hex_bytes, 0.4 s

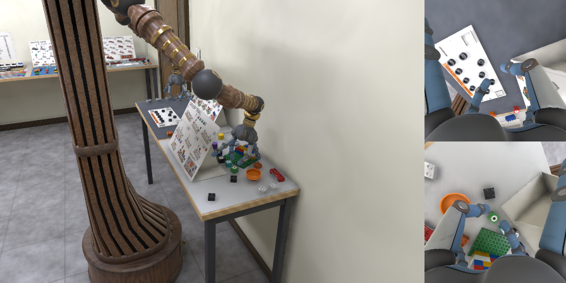R 119 773 1331, -29 94 -18, -53 0 85, 40, tips 0 -30 179, 146 0 158, 0 30 179, -146 0 157. L -250 745 2166, 0 100 0, 71 0 71, 40, tips 0 30 179, 146 0 157, 0 -30 178, -146 0 157. Base. Camera 864, 0 45 89, 100 0 0

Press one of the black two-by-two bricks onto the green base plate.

7DA805886800800800CB1800800800800800800800800800800800800800800800800800800CAB800800800800800800800800800800800800800800800
